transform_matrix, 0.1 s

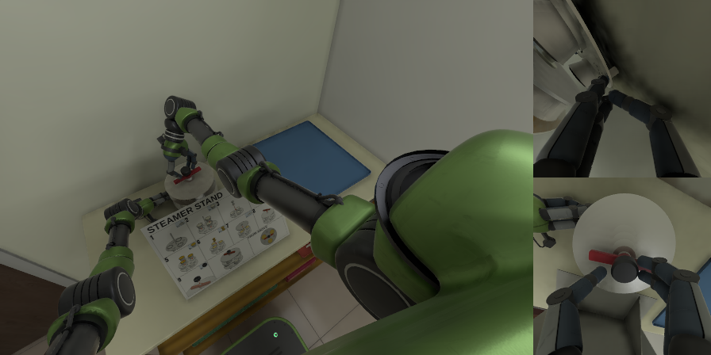R 732 -86 181, 0 0 -100, 45 -89 0, 43, tips 0 -30 146, 12 29 147, -12 30 147. L 782 22 22, 41 -77 -48, 32 62 -72, 0, tips 0 -9 135, 12 -28 158, -12 -12 156. Base. Head -33 51. Camera 98 -41 838, 52 -34 -78, -54 -84 0
right matrix: 0.891 0.455 0.001 0.732 0.455 -0.891 0.001 -0.086 0.002 0.000 -1.000 0.181; gripper: 0.043; thumb: 0.000 -0.030 0.146; index: 0.012 0.029 0.147; middle: -0.012 0.030 0.147
left matrix: -0.856 0.315 0.409 0.782 -0.142 0.618 -0.774 0.022 -0.496 -0.721 -0.484 0.022; gripper: 0.000; thumb: 0.000 -0.009 0.135; index: 0.012 -0.028 0.158; middle: -0.012 -0.012 0.156
base: 0.000 0.000 0.000
head: -0.576 0.898

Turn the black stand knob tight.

right matrix: 0.884 0.467 0.000 0.733 0.467 -0.884 0.003 -0.087 0.001 -0.002 -1.000 0.181; gripper: 0.042; middle: -0.012 0.029 0.147
left matrix: -0.858 0.313 0.407 0.780 -0.134 0.629 -0.766 0.021 -0.496 -0.712 -0.498 0.015; thumb: 0.000 -0.011 0.134; index: 0.012 -0.010 0.155; middle: -0.012 -0.010 0.155
head: -0.579 0.898
